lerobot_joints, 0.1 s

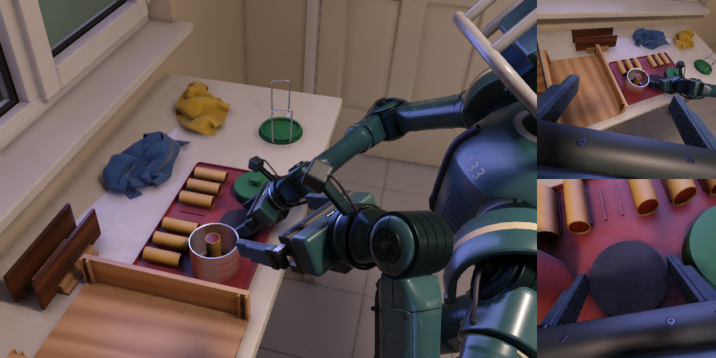R joints 54 29 -76 102 -162 77 73, 546 -91 827, 68 -1 -73, 0 -100 1, 94. L joints 30 67 28 142 -84 89 28, 347 259 1188, 75 -44 -50, -49 -87 4, 110. Torso joints 366. Base. Camera 202 749 1669, 25 -74 -62, -95 -32 0
{"right_j1.pos": 54.2, "right_j2.pos": 29.3, "right_j3.pos": -76.2, "right_j4.pos": 102.3, "right_j5.pos": -161.8, "right_j6.pos": 77.2, "right_j7.pos": 73.0, "right_grip.pos": 86, "left_j1.pos": 29.7, "left_j2.pos": 66.6, "left_j3.pos": 27.6, "left_j4.pos": 141.5, "left_j5.pos": -84.1, "left_j6.pos": 88.6, "left_j7.pos": 27.6, "left_grip.pos": 100, "t1.pos": 366.3, "forward.pos": 0.0, "left.pos": 0.0, "turn_left.pos": 0.0}

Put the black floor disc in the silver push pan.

{"right_j1.pos": 54.2, "right_j2.pos": 29.3, "right_j3.pos": -76.2, "right_j4.pos": 102.3, "right_j5.pos": -161.8, "right_j6.pos": 77.2, "right_j7.pos": 73.0, "right_grip.pos": 75, "left_j1.pos": 29.7, "left_j2.pos": 66.6, "left_j3.pos": 27.6, "left_j4.pos": 141.5, "left_j5.pos": -84.1, "left_j6.pos": 88.6, "left_j7.pos": 27.6, "left_grip.pos": 100, "t1.pos": 366.3, "forward.pos": 0.0, "left.pos": -0.2, "turn_left.pos": 0.0}
